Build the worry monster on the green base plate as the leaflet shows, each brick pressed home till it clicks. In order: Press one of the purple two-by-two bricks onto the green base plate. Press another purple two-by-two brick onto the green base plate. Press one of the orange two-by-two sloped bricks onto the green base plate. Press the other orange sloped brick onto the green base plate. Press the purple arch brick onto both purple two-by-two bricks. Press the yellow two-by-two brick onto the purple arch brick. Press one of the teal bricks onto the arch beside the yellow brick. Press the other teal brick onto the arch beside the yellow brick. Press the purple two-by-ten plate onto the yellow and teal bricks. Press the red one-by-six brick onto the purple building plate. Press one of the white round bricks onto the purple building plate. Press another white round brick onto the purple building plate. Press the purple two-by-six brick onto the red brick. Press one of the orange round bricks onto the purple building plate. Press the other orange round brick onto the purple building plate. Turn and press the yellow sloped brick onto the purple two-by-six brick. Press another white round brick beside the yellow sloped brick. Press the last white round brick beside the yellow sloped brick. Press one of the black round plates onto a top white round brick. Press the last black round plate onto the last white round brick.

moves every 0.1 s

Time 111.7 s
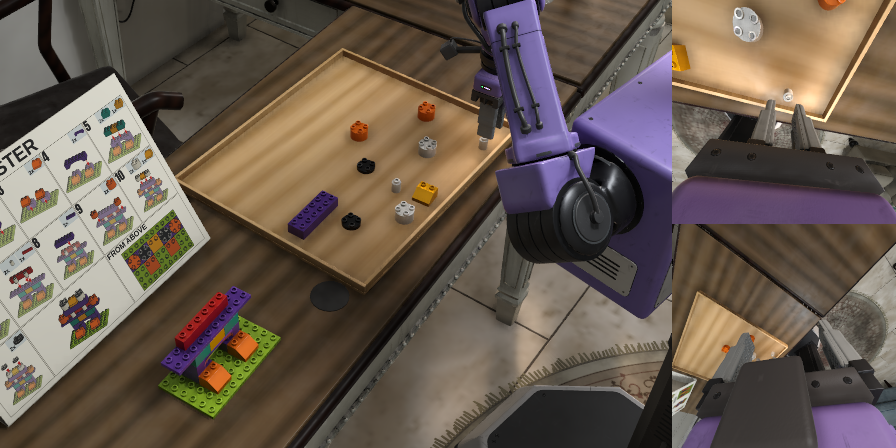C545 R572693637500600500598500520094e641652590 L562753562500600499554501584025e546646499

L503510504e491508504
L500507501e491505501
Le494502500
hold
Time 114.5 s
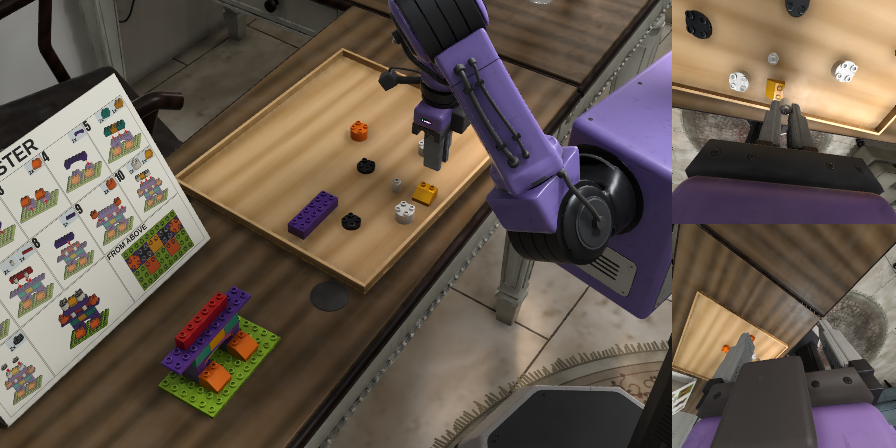C545 R572694637500600500598500520094e640652590 L534747532501600501554499584014e522638469

L444493438
L444493438
L444493438499500501500
L444493437
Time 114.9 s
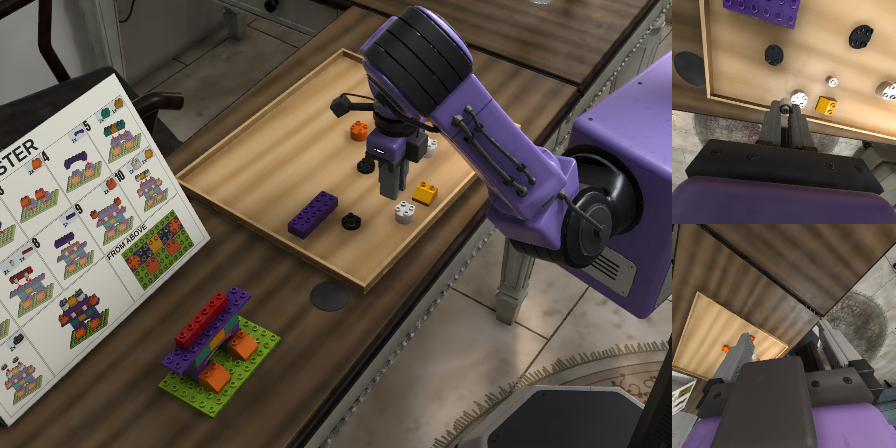C545 R572693637500600500598500520094e640652590 L518744514501600501554499584014e516638445

L447493439e491526421
L458494451498500500500e476557418
L470497464e466585424
L477499475e468599439
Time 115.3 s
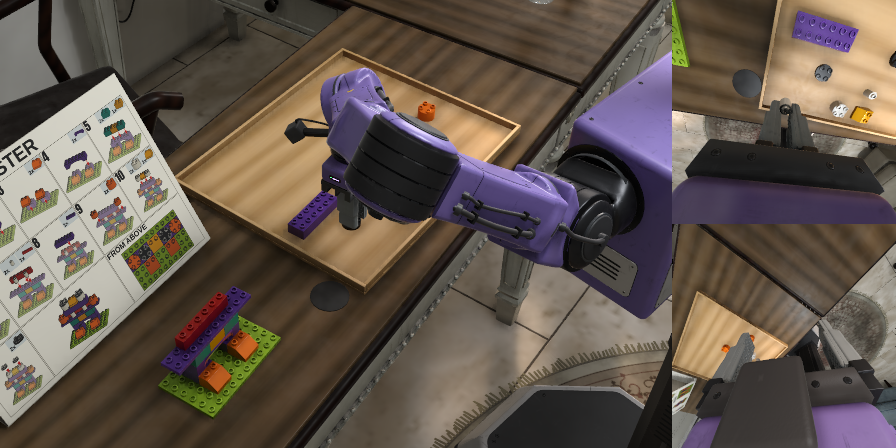C545 R572693637500600500598500520094e640652590 L502741496501600501554498584014e509654418

L478500479e479595454
L479500480e489588468
L480499480e496579477
L475498473499500501500e505582482
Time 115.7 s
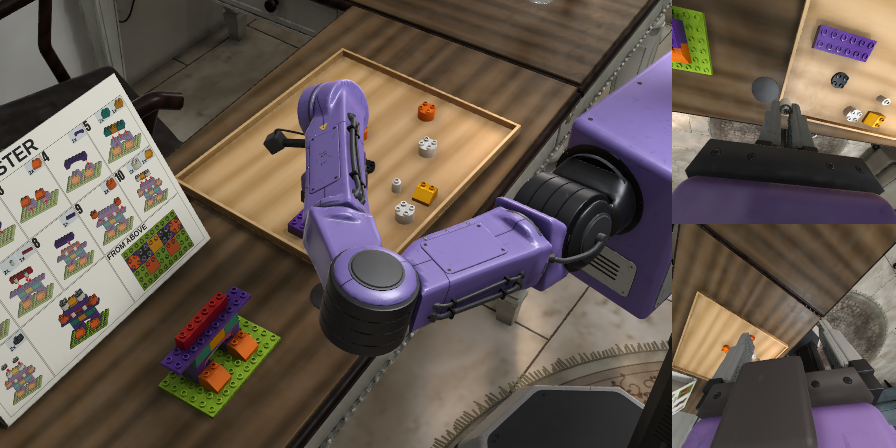C545 R572693637500600500598500520094e641652590 L494740488501600501554499584014e503685405

L465496462e514578482
L455495451e521563481
L448495442e523536481
L445494438e522515480
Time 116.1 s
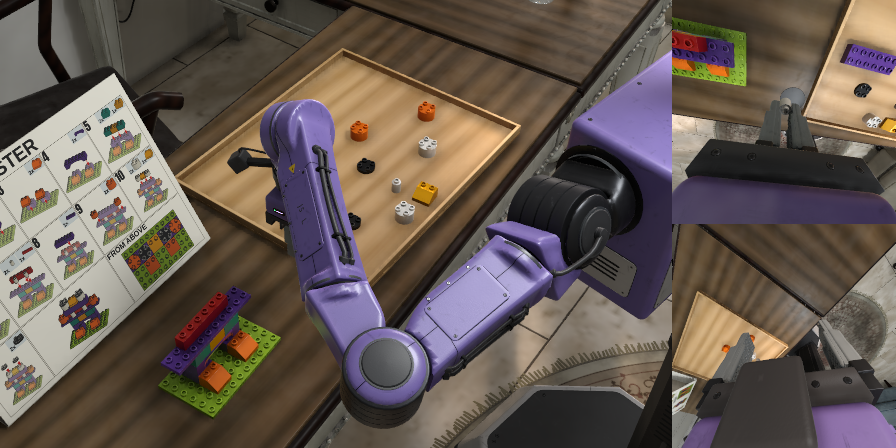C545 R572693637500600500598500520094e640652590 L481738475501600502554498584014e509708399

L443493437e517507485
L444493438e512502489
L446494440e507499493
L452496447
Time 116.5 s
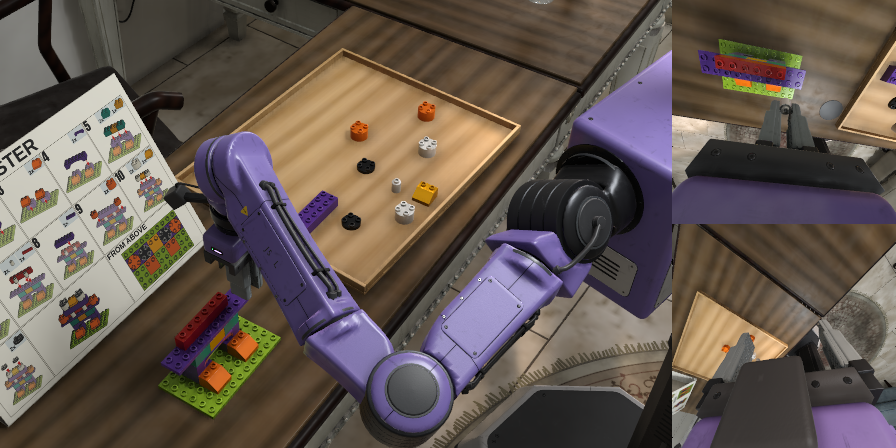C545 R572694637500600500598500520094e641652590 L463736455501600501554499584014e514710394

L462501457
L473506470
L485511483e502499498
L493512493e502498498
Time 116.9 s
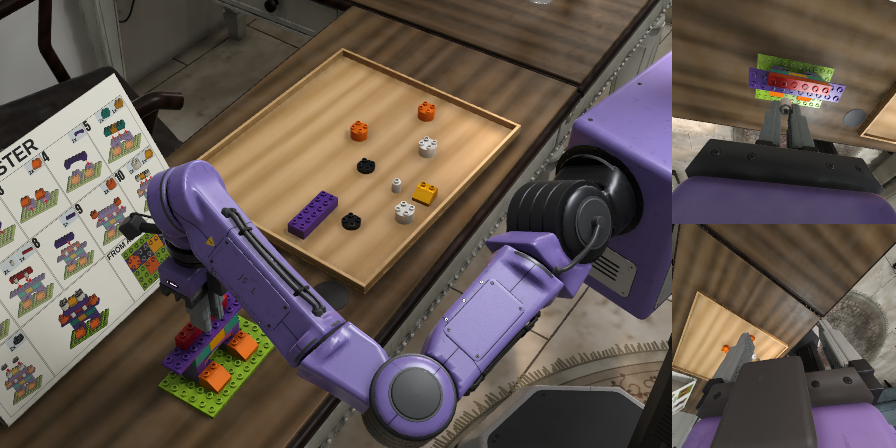C545 R572693636500600500598500520094e640653590 L453736444501600500554499584014e515711394

L498509498
hold
L500503500
hold
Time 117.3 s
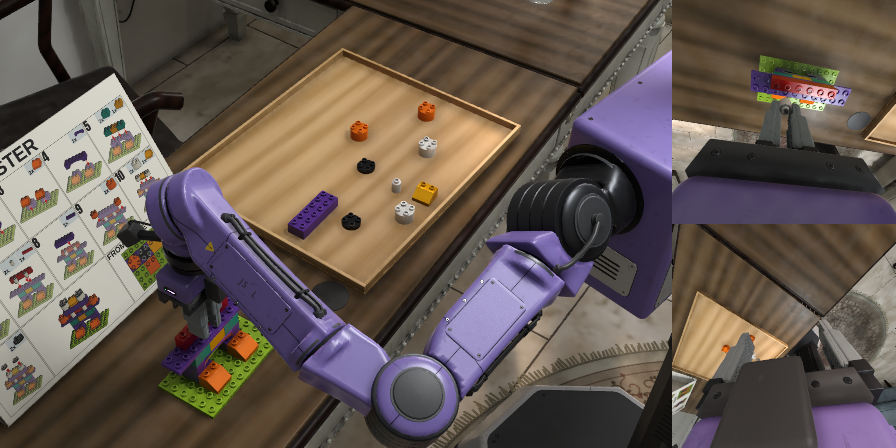C545 R572693637500600500598500520094e641652590 L452739443500600500554500584014e515710394

hold
hold
hold
L499507499505499501500
L499513498510499502500
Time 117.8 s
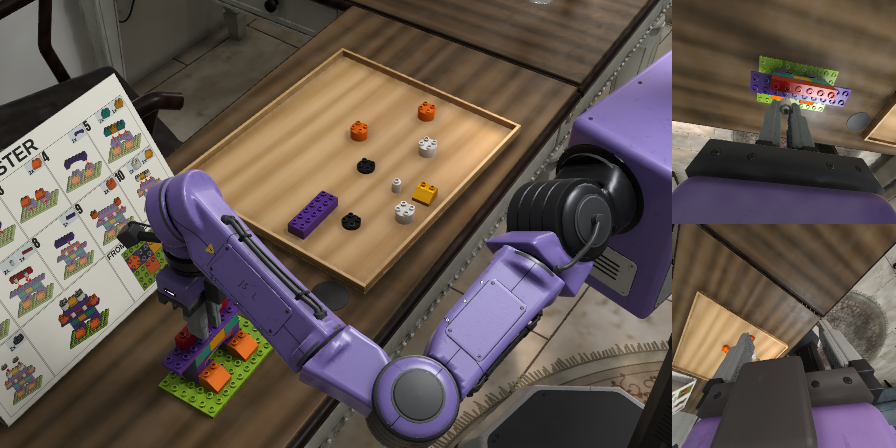C545 R572694637500600500598500520094e641652590 L452739443500600502554498584014e515711394

L499519497515499503500
L500519498515500503500
L500516499511500503500
L500512501
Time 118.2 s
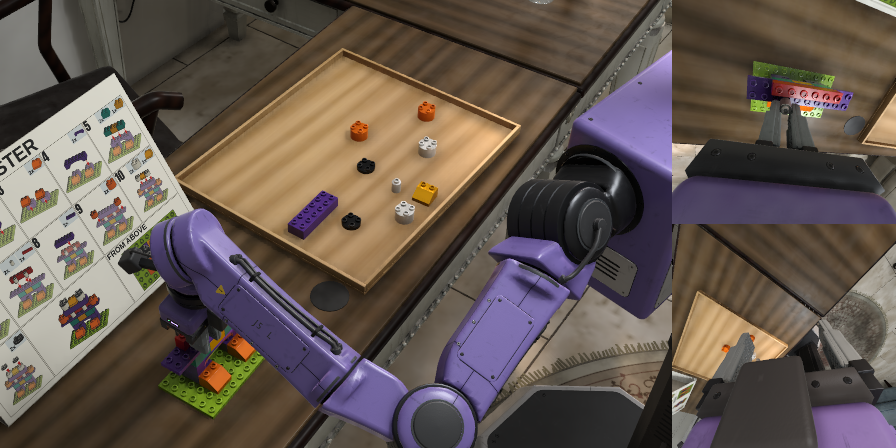C545 R572693636500600500598500520094e641652590 L452745442497598517554487583014e521721393

L499507503
L499504504499500500500
L499502504490500497500
L500502503482500496500
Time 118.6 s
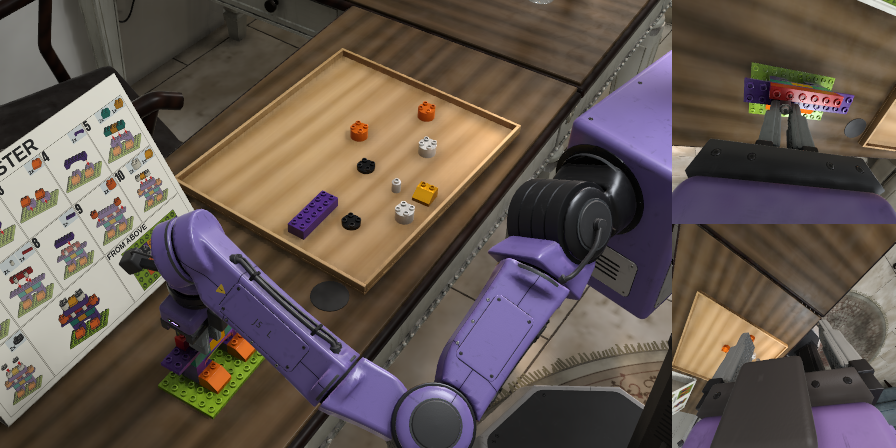C545 R572693636500600500598500520094e641652590 L452746443498599513553490584014e521722393

L500503502482500496500
L500506501
L500507500
L500508499
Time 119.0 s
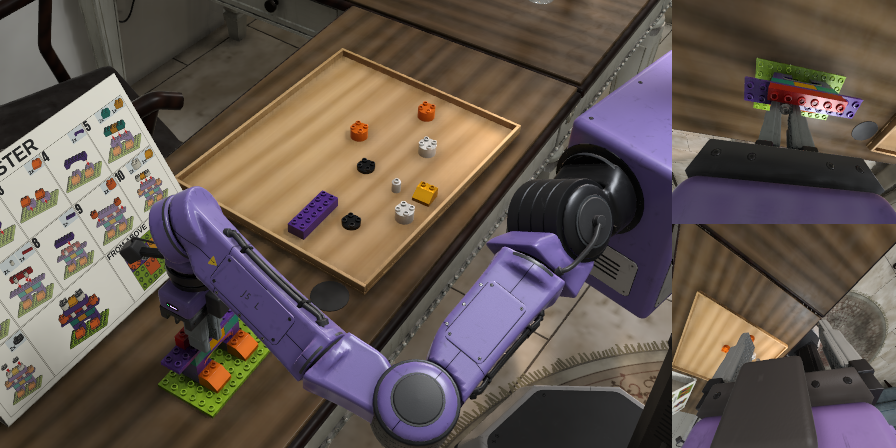C545 R572694637500600500598500520094e641652590 L452747443500600500553500585014e516714394

hold
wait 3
L500504500
L500502500
hold
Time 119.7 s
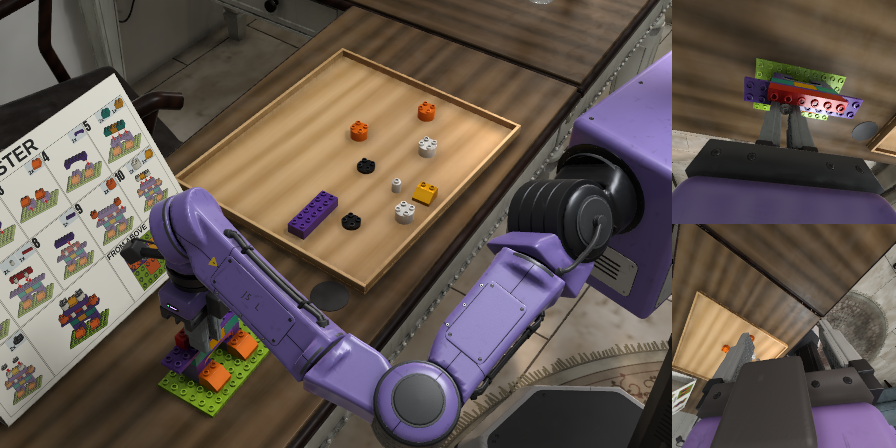C545 R572693637500600500598500520094e641652590 L452747443500600500553500585014e516714394

L500502500500500499511
hold
hold
hold
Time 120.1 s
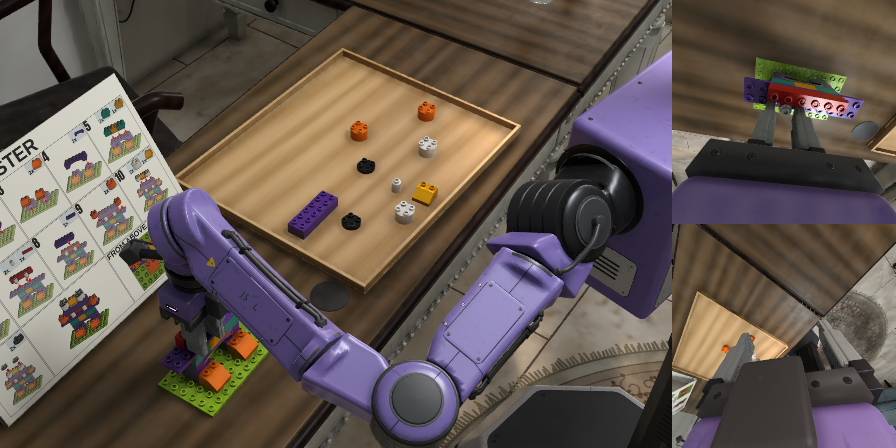C545 R572693637500600500598500520094e641652590 L452747443501600500553500585025e516713394

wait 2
L501490501
L504480505
L515474520
L529478538
